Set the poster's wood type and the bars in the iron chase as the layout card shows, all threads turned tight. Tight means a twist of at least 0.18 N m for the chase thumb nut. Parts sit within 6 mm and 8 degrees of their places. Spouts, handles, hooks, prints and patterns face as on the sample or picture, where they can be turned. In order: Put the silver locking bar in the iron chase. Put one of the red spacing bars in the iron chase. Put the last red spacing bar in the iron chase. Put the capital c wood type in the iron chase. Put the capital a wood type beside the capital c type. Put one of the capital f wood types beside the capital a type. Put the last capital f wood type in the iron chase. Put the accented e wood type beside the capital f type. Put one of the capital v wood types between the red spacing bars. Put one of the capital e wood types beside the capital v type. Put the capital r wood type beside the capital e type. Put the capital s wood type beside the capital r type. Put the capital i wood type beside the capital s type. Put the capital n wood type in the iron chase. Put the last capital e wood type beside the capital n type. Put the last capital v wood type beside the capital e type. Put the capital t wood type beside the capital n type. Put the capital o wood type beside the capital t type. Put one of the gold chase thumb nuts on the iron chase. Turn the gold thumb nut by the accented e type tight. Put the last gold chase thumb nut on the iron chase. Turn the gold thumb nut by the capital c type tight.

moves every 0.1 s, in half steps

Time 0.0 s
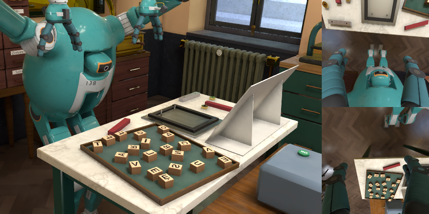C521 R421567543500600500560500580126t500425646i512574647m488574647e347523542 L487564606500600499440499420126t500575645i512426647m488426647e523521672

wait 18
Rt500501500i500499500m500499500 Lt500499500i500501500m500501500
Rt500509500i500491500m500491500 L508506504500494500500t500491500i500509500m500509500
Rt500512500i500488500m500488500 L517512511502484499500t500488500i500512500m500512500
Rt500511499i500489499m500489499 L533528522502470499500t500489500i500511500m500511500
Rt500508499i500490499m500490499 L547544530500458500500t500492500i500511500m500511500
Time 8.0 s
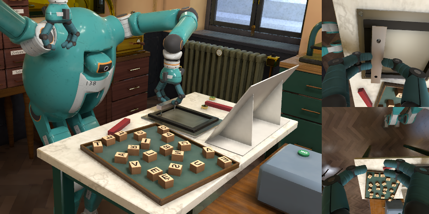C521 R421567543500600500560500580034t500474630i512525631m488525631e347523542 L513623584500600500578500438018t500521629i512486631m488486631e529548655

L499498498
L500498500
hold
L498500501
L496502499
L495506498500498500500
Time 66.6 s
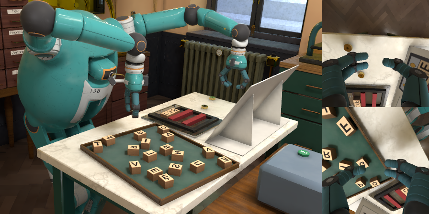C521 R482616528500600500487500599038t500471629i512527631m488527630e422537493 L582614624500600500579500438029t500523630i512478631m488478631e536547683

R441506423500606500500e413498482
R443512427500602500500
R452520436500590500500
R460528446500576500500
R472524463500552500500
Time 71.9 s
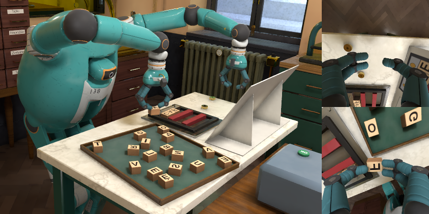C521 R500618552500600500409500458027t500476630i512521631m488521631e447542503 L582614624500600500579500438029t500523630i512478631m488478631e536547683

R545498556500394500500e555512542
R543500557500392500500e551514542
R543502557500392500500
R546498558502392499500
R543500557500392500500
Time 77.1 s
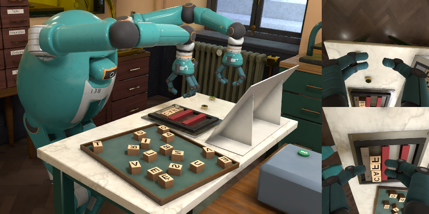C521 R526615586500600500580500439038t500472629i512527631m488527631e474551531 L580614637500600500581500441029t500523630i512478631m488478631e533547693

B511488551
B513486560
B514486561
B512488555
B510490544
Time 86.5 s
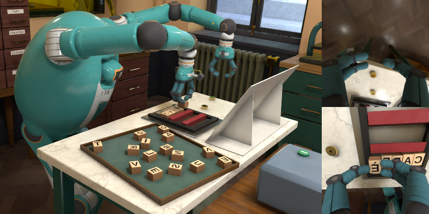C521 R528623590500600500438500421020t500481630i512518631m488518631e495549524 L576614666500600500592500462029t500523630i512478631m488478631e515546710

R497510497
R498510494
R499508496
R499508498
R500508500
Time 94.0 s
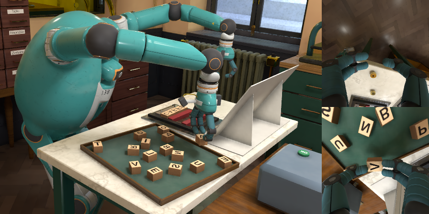C521 R536619500500600500469500595028t500476630i512521631m488521631e465548487 L576614666500600500592500462029t500523630i512478631m488478631e515546710

R400494541500480500500i500494498
R394500556500476500500e428476470
R404502570501474502500t500509496i500493497m500493497
R424502579501472502500
R447502584501472502500i500492497m500492497
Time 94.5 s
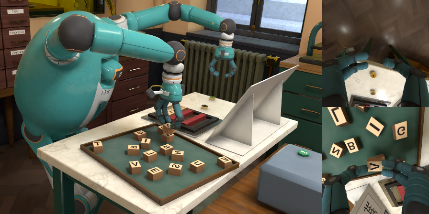C521 R512619518501600500447501585027t500476630i512521631m488520631e450543480 L576614666500600500592500462029t500523630i512478631m488478631e515546710

R473500592501472502500t500510495m500491496
R495500601501472502500
R521504609501472502500
R541506611500474500500e596498564
R553510602500478500500e592498570
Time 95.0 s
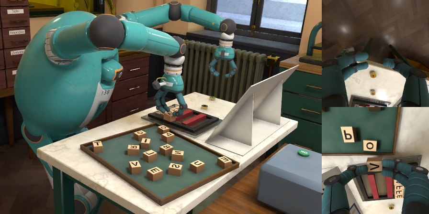C521 R516620547500600500428500569027t500476630i512521631m488520631e467542489 L576614666500600500592500462029t500523630i512478631m488478631e515546710

R554512589500482500500
R543510563500486500500
R528506539502492499500
R514504516502496499500
R504502505
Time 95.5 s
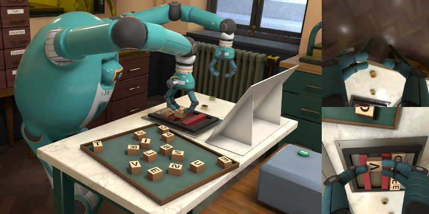C521 R524622559499600500422500562027t500476630i512521631m488520631e481544502 L576614666500600500592500462029t500523630i512478631m488478631e515547710

R500500500
hold
hold
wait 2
R499504498500498500500
R497506499
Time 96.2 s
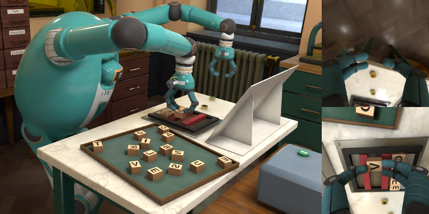C521 R524622559500600500421500561027t500476630i512521631m488520631e481545501 L576614666500600500592500462029t500523630i512478631m488478631e515547710

R497510499
R500510500
R500512500
R500510500
R500508500
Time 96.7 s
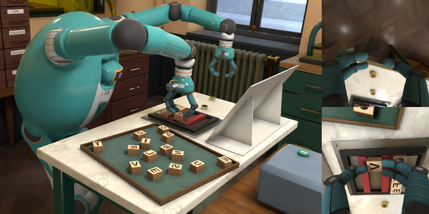C521 R524625559500600500421500561027t500476630i512521631m488520631e481546501 L576614666500600500592500462029t500523630i512478631m488478631e515547710

R500508500
R500508500
R500508500
R499510498
R499510498
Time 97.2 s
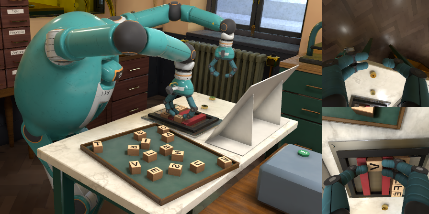C521 R524627559500600500421500561027t500476630i512521631m488520631e481547501 L576614666500600500592500462029t500523630i512478631m488478631e515547710

R499510498
R499510498
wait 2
Rm500492497
R500500500t500504498i500496499m500496499
R500498500t500499500i500501500m500501500
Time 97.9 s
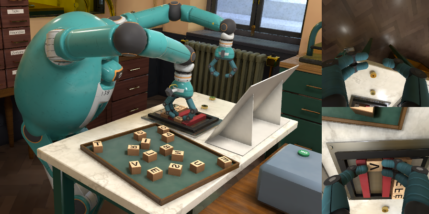C521 R524629559500600500421500561027t500476630i512521631m488520631e481548501 L576614666500600500592500462029t500523630i512478631m488478631e515547710

R500496500t500498500i500502500m500502500
R500492500t500496500i500504500m500504500
R499484498t500495500i500506500m500506500
R499466496500498500500t500497500
R497454491500496500500
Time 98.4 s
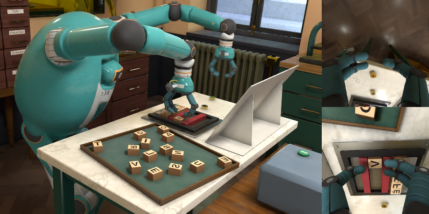C521 R524623558500600500420500561038t500471630i512526631m488526631e480546500 L576614666500600500592500462029t500523630i512478631m488478631e515547710

R494456470500488500500
R488466443500476500500t500501500e458482464
R482480411500464500500e439490447
R477492385500454500500e423500436
R476502369501446502500e414510435
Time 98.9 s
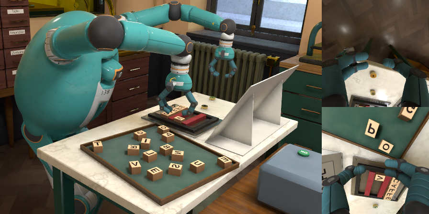C521 R519617536500600500406500534038t500472630i512527631m488527631e467543489 L576614666500600500592500462029t500523630i512478631m488478631e515546710

R474500363500442500500e408510441
R472500357500440500500e406508450
R474500359500440500500
R474500359500440500500
R474502359498440501500
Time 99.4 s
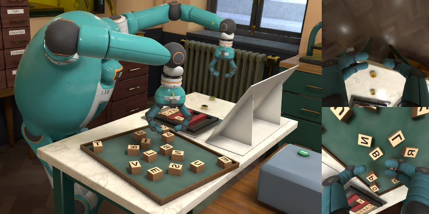C521 R511617497500600501402500480038t500472630i512527631m488527631e442545476 L576614666500600500592500462029t500523630i512478631m488478631e515546710

R475506361498442501500
R475512362499442498500
R479520378499448498500
R482526400499458498500
R487524432498470501500
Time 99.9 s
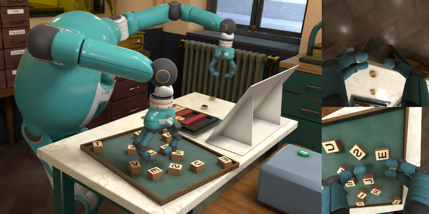C521 R505622465500600501421501439038t500472630i512527631m488527631e432548473 L576614666500600500592500462029t500523630i512478631m488478631e515546710

R492516458498480501500
R498508482e501496502
hold
hold
hold
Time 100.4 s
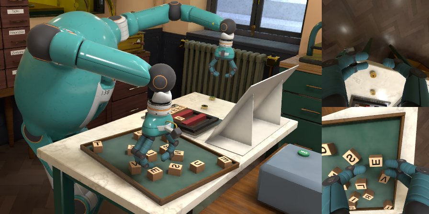C521 R504623461500600500425500434038t500472630i512527631m488527631e432549474 L576614666500600500592500462029t500523630i512478631m488478631e515547710

R500510500
R502522499
R501526497
R499522498
R500516500
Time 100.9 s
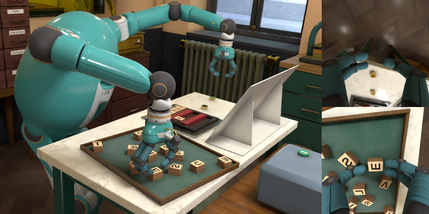C521 R504628461500600500425500434038t500472630i512527631m488527631e433550473 L576614666500600500592500462029t500523630i512478631m488478631e515547710

R501510502
R500504500
hold
R500500500
hold
Rt500504500i500495500m500495500
Rt500505500
Ri500495500m500495500
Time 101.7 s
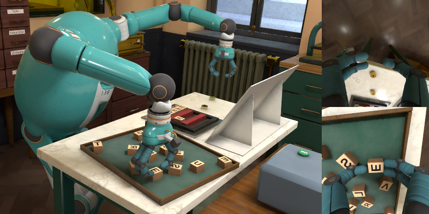C521 R504629461500600500425500434032t500475630i512524631m488524631e433550473 L576614666500600500592500462029t500523630i512478631m488478631e515547710

Rt500503500i500495500m500495500
Rt500498500i500499500m500499500
Rt500501498i500498498m500497498
Ri500499499m500498499
R500492500t500503498i500497499m500497499
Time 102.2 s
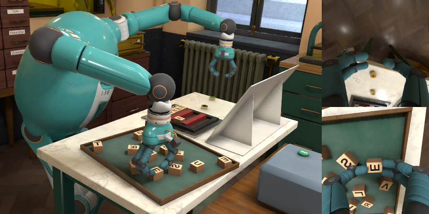C521 R504629461500600500425500434028t500476629i512521630m488520630e433550473 L576614666500600500592500462029t500523630i512478631m488478631e515547710

R500482500t500504499
R500466500i500496499m500496499
R500454506500498500500t500505499m500495499
R503456522500490500500t500506497i500495498m500495498
R510468541500478500500t500507497i500495498m500494498
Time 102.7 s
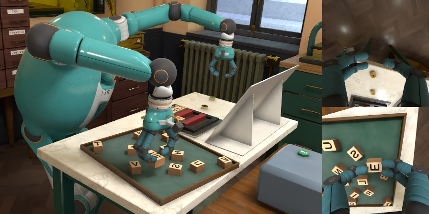C521 R505619464500600500428500430028t500476630i512520630m488520631e432548474 L576614666500600500592500462029t500523630i512478631m488478631e515546710

R516484571500464500500
R523496598500452500500t500508496i500494498m500493497
R526500618500442500500e534496507
R530500627500436500500t500509496i500493498m500492497e549492513
R531500631500436500500
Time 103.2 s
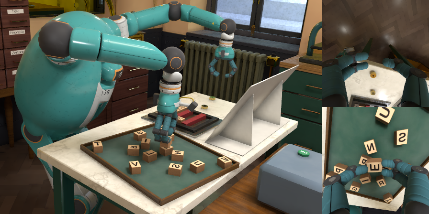C521 R512618493500600500471500404027t500476630i512520631m488520631e439547475 L576615666500600500592500462029t500523630i512478631m488478631e515546710

R530500634500434500500t500510495i500492496
R529498632500434500500
R531500631500436500500e582500535
R531500631500436500500e585498543
R531500631501434502500e588500552
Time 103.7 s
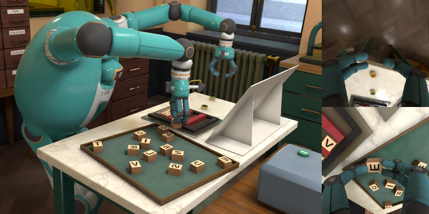C521 R521618530500600499532499405027t500476630i512520631m488520631e460547484 L576614666500600500592500462029t500523630i512478631m488478631e515546710

R531504631501436502500e592506563
R531506627502438499500e584510566
R526510612502444499500e574510567
R521512592500454500500
R514510565500468500500
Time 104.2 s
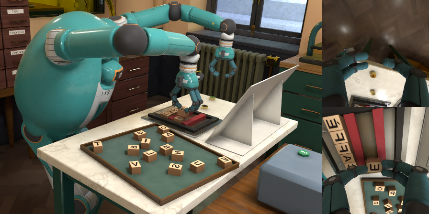C521 R528620560499600500575500434027t500476630i512520631m488520631e482549501 L576614666500600500592500462029t500523630i512478631m488478631e515547710

R509508537502482499500
R503504516502492499500
R501502504
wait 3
R501502502
R501506502
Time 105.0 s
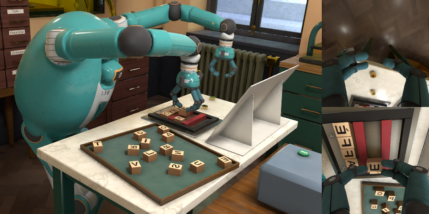C521 R529621564500600500578500438027t500476630i512520631m488520631e485550505 L576614666500600500592500462029t500523630i512478631m488478631e515547710

R501510502
R500512500
R500512500
R498512501
R498508501
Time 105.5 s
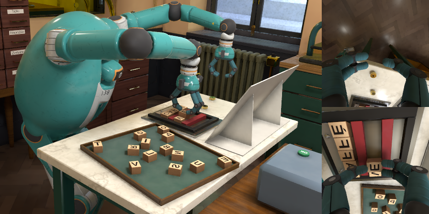C521 R529624564500600500578500438027t500476630i512520631m488520631e485552505 L576614666500600500592500462029t500523630i512478631m488478631e515547710

R500506500
R500508500
R499510498
R499510498
R499510498
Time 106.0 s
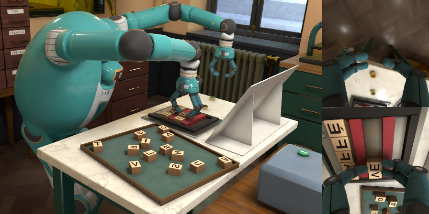C521 R529627563500600500578500438027t500476630i512520631m488520631e485553505 L576614666500600500592500462029t500523630i512478631m488478631e515547710

R499510498
R499510498
hold
R498502501
hold
